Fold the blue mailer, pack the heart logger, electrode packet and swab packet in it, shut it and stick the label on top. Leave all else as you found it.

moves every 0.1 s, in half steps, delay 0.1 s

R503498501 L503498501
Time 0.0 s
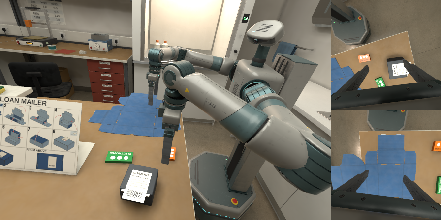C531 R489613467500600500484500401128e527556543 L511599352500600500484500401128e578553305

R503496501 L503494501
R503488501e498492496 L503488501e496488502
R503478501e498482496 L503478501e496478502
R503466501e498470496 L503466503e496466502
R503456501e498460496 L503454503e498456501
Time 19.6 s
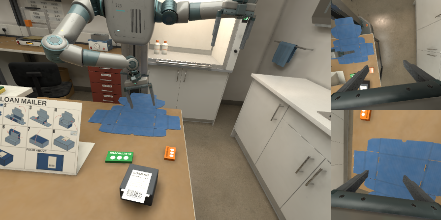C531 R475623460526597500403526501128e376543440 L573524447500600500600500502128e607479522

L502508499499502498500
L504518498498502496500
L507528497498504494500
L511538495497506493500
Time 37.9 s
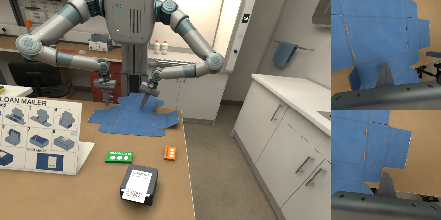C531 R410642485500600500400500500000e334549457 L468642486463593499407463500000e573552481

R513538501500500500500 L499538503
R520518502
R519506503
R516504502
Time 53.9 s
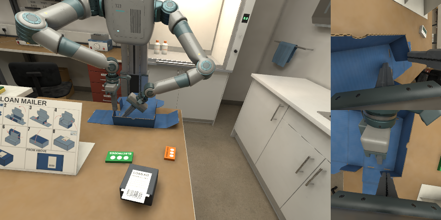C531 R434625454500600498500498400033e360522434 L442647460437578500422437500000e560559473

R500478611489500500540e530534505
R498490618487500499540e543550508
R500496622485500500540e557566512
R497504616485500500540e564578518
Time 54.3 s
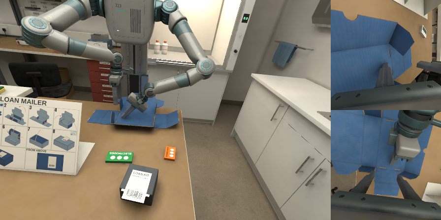C531 R433622473500600491500491400111e366530436 L442647460437578500422437500000e560559474

R499526590489500500516e551578524
R500552556e531570526
R498572527e509558527
R498578510e499544522
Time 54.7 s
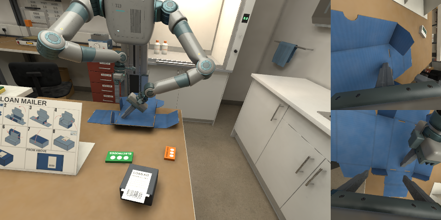C531 R434628484500599486500486401127e372539438 L442647460437578500422437500000e560559473

R497556493
R500524478499500498500
R498492470
R498472466
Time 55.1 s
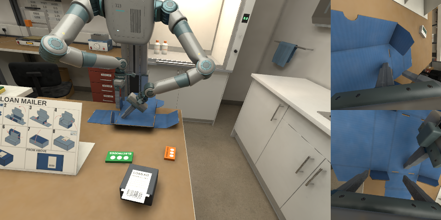C531 R433636483500599486500486401127e372544441 L442647460437578500422437500000e560559473

R499462461
R499458452
R500460444 L502516504
R500462433e484440478
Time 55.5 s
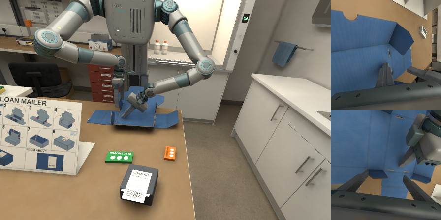C531 R434630478500599488500488401128e369539439 L442647460437578499422437500000e560559474

R499470422
R499480416
R498492414
R497502416
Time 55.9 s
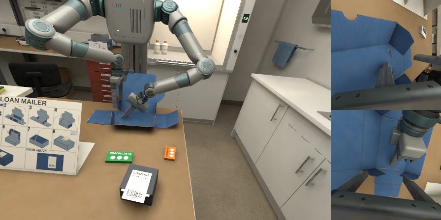C531 R434625465500599489500489401128e364527435 L442647459437578499422437500000e560559474

R498506440
R498508464
hold
hold
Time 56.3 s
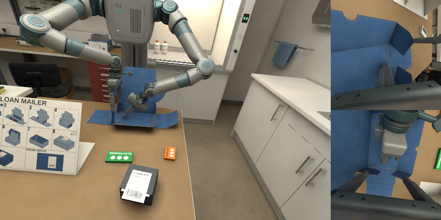C531 R434625458500599488500488401128e363525435 L442647459437578499422437500000e560559474

hold
hold
R497510477496500500500e502496499
R496518460496498500500
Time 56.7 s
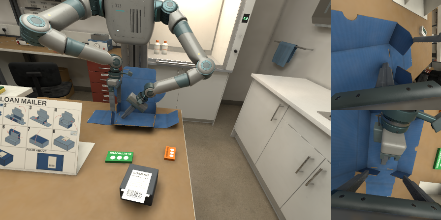C531 R434625457500599487500487401127e362525435 L442647459437578499422437500000e560559474

R494522461498498501500
R495522478504498500500
R496518502
R496512521
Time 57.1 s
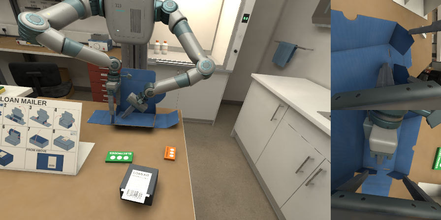C531 R434628452500599489501489401127e362523434 L442647459437578499422437500000e560559474

R495510535503500501500
R496512541507500501485
R496518541511500500500
R497524538517500499484
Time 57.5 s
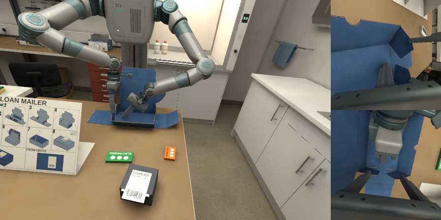C531 R433627457500600493501493400110e362524434 L442647459437578499422437500000e560559474

R497530529
R498530516511502500482
R498534510e504518505
R498528505504502500486 L509510505
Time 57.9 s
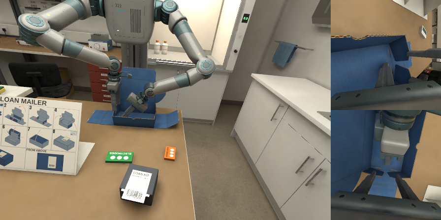C531 R433628460500600499501499400074e361525435 L442647460437578499422437500000e560559474

L541480504501500491500
R497522503502500499489 L580444505500500485500
R497522503502500499500 L616410503500500480500e587410506
L624390501500500480500e591392505
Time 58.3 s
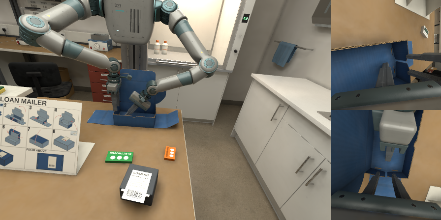C531 R433630460500600501500501400046e362525435 L449642460441581499419441500000e564556475

L635398501502500475500e589386510
L647414503502500469500e585390520
L664438502501500462500e578396530
L678462504501500456500e570406536
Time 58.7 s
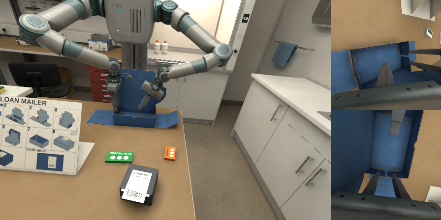C531 R433630460500600501500501400046e362525435 L472626460453588499412453499000e579539477

L686480503501500456500e565416546
L689488504502500460500e565424559
L687496505502500469500e566432578
L685504506501500478500e566436594
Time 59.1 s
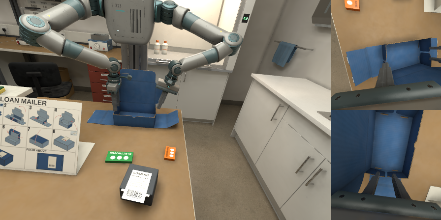C531 R433630460500600501500501400046e362525435 L506623460476597499403476499000e594521488

L683512505e558442601
L671526503500500496500
L621568503501500513500
L569604503501500528500
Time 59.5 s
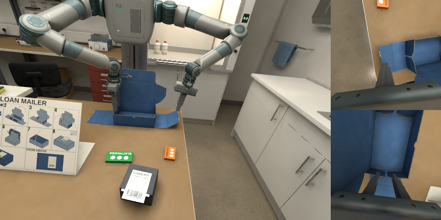C531 R433630460499600501500501400046e361525435 L534627461479598500402479499000e603513505

L529592501498500527500
L512554497
hold
L498504501
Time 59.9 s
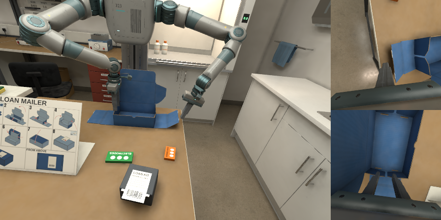C531 R433630460499600501500501400046e361525435 L538639461467595499405467499000e602517506

L498500501500500500500
hold
hold
hold
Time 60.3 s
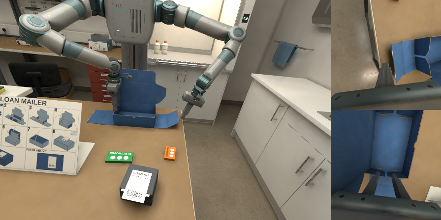C531 R433630460500600501500501400046e361525435 L538639461467594499406467499000e602517506

L489506500499500498500
L480514500500500496500
L470510500
L461498499
L450476500500500504500
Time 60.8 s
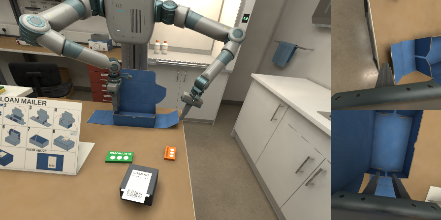C531 R433630460500600501500501400046e361525435 L535641461469595499405469499000e601519504

L441460499499500509500e497494488
L441456499e496492486
L442458501e494494481
L442458501501500506500
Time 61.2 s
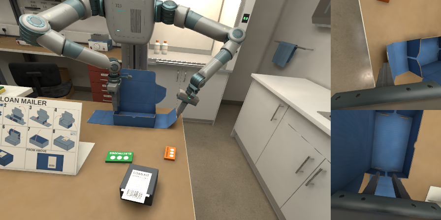C531 R433630460500600501500501400046e361525435 L526635460466594499406466499000e600518501

L440454502500500511500
L433452500500500511500
L431452501500500511500
L446466501500502511500
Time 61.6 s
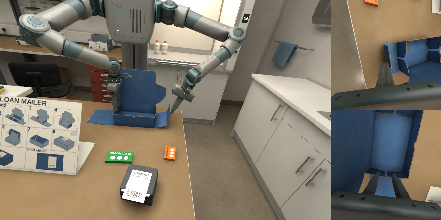C531 R433630460500600501500501400046e361525435 L518629460462592499408462499000e600518500

L466482502500502515500
L468500501500500522500
L460514502500500526540
L446524501498500527540
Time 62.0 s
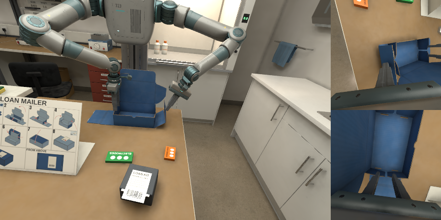C531 R433630460500600501500501400046e361525435 L510625460455589500411455499000e600518500

L437528501499500524540
L427522503501500508540
L419514504502500488540
L422512505501502467517e447554431
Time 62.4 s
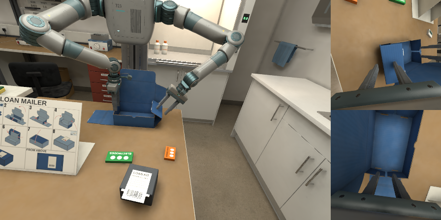C531 R433630460500600501500501400046e361525435 L501629460444583499417444499067e597523497

L435516501500500450487e429562415
L459520496498498444500e424560413
L480526493497498447475e423550416
L495528493496498456500
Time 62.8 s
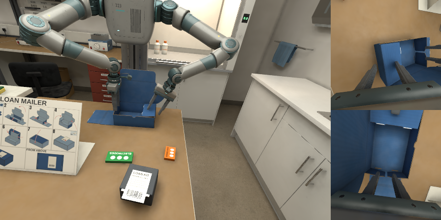C531 R433630460500600501500501400046e362525435 L490632461467594501406467499052e585534481

L502530495499500461497
L508532499499500468500
L511532500501500471493
L513530501500500474500
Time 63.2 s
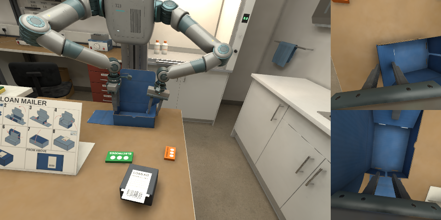C531 R433630460500600501500501400046e362525435 L490637460488599500401488499036e575539473

L513528501500500478491
L514528503499500483500
L516536502501500491489
L514532503
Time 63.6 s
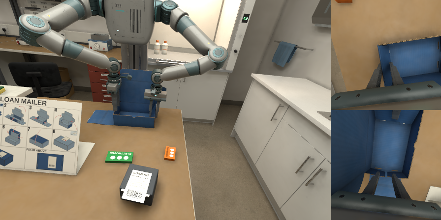C531 R433630460500600501500501400046e362525435 L492640460498600499400498499028e571542471

L508524503501500497482
hold
L499510503500500500500
hold
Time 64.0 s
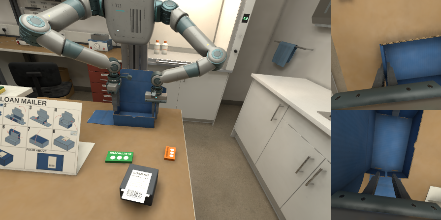C531 R433630460500600501500501400046e362525435 L494643460500600500400500499008e571543471

hold
hold
hold
R510514502 L499508503500500500505
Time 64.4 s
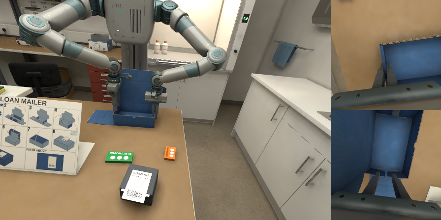C531 R433630460500600501500501400046e362525435 L494643460500600500400500499008e571543471

R520510502
R525480502502502499500
R524452501507510495500
R543442495523534488500
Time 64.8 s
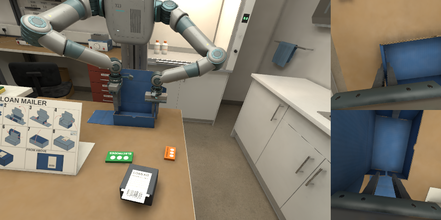C531 R435630460500600501500501400047e364525434 L494643460500600500400500499008e571543471

R569452488541562478500e462498508
R594470480555582472500
R608482473563594469495
R613486469566598465500
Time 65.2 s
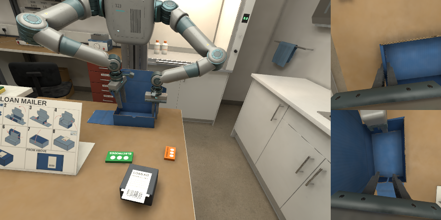C531 R447622458514597521468525409047e358527436 L494643460500600500400500499008e571543471

R616486466566598465495
R614484462566598465500
R615486459564598466495
R618492461557588471500
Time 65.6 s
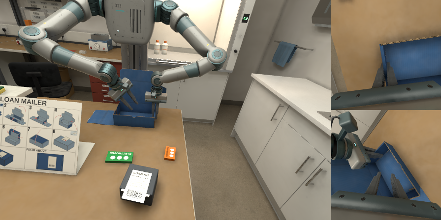C531 R464620453544582537438557446037e355538441 L494643460500600500400500499008e571543471

R623502467548574475495
R623516478530548483500
R616528492516526491495
R582536500
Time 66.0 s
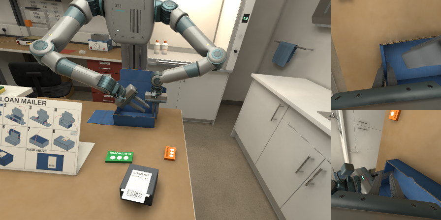C531 R484620447570563533435575494027e359552448 L494643460500600500400500499008e571543471

R545540503501504497495 L499510503
R512538503 L499514503
R496532502497502499495 L499520503
R494536502498500501500 L499526503e492508497
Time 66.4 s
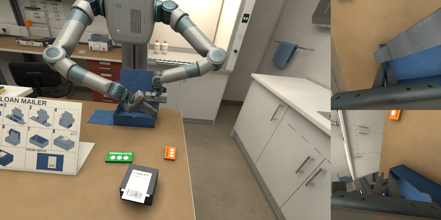C531 R494625447573561532436577500016e368558450 L494643460500600500400500499008e571543471

R496542502499500503497 L499532503
R494548502 L499538503
R496552502500500504497 L499542503
hold
